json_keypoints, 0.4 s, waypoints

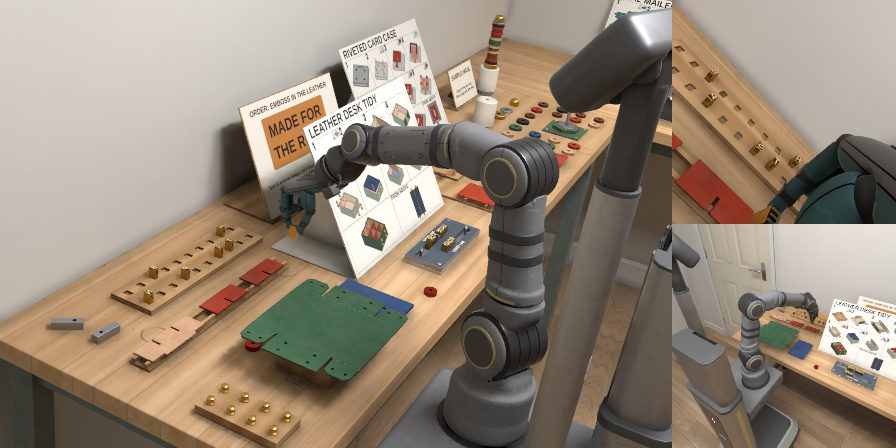R 492 -107 122, 2 0 -100, 100 -4 2, 3, tips 13 27 104, 13 49 105, 6 38 53. Base. Camera -196 1185 887, 38 -80 -46, -87 -48 12
{"arm": {"points": [490.1, -106.9, 242.1, 480.9, -106.6, 121.9, 504.1, -107.5, 122.4], "thumb": [13.0, 27.4, 104.2], "index": [13.5, 48.8, 105.3], "middle": [5.7, 37.7, 53.1]}, "base": [0.0, 0.0, 0.000]}

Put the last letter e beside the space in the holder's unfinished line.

{"arm": {"points": [371.7, -227.8, 243.1, 363.3, -224.8, 123.0, 383.3, -225.7, 123.3], "thumb": [14.6, 38.3, 101.2], "index": [14.8, 38.1, 101.3], "middle": [5.6, 37.2, 53.3]}, "base": [0.1, 0.2, 0.000]}
